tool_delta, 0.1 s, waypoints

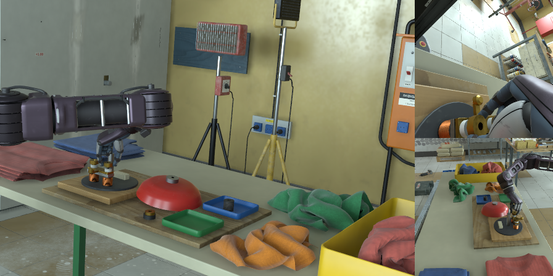R -248 399 1503, -5 97 25, -98 0 -21, 11, tips 13 22 105, 13 56 106, 6 36 62, -9 34 55, -18 33 50. Base. Camera 505, 2 20 98, 100 -7 0

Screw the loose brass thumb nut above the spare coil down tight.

R501500500506500521489t500508498i501490497m500500499r500500499l501500500 B500500500
